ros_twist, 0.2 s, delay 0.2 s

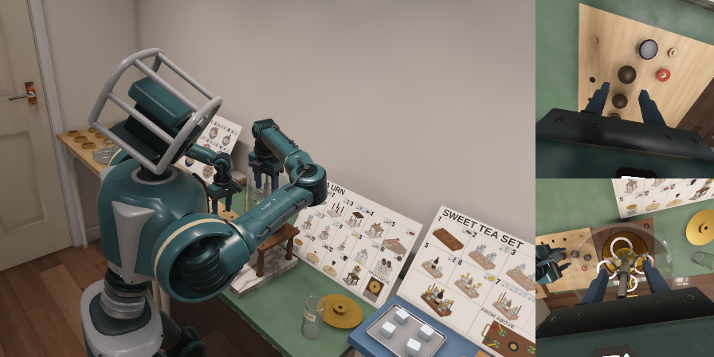R 423 129 301, 13 3 -99, 27 -96 0, 60. L 384 376 85, -1 0 -100, -98 -21 1, 52. Base. Camera -192 -808 907, 49 74 -45, 85 -52 7

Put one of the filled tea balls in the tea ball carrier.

right_twist: {linear: {x: 0.000, y: 0.000, z: 0.080}, angular: {x: 0.00, y: 0.00, z: 0.00}}
right_gripper: {position: 0.060}
left_twist: {linear: {x: 0.019, y: -0.055, z: 0.000}, angular: {x: 0.00, y: 0.00, z: 0.00}}
left_gripper: {position: 0.049}
cmd_vel: {linear: {x: 0.000, y: 0.000}, angular: {z: 0.00}}
